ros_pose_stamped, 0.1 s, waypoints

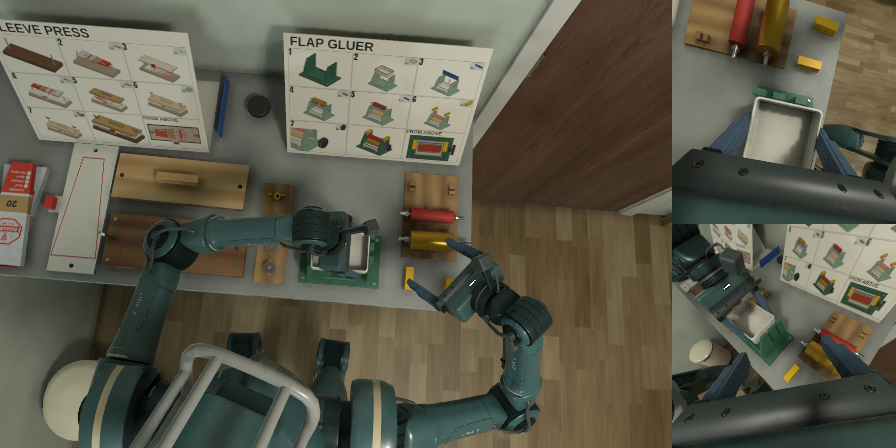R 356 -314 206, 48 59 -64, 77 -64 -1, 100. L 386 -161 110, 0 -37 -93, -100 0 0, 83. Base. Camera 199 -136 1122, 23 1 -97, 8 -100 1
right_pose: {position: {x: 0.3560, y: -0.3142, z: 0.2061}, orientation: {x: -0.822, y: -0.383, z: -0.380, w: 0.184}}
right_gripper: {position: 0.1000}
left_pose: {position: {x: 0.3862, y: -0.1614, z: 0.1097}, orientation: {x: 0.695, y: -0.694, z: 0.134, w: 0.132}}
left_gripper: {position: 0.0830}
base: {forward: 0.0000, left: 0.0000, turn_left: 0.000}

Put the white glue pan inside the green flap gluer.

right_pose: {position: {x: 0.3563, y: -0.3137, z: 0.2063}, orientation: {x: -0.822, y: -0.381, z: -0.381, w: 0.185}}
left_pose: {position: {x: 0.3860, y: -0.1602, z: 0.0824}, orientation: {x: 0.700, y: -0.690, z: 0.131, w: 0.133}}
left_gripper: {position: 0.0740}
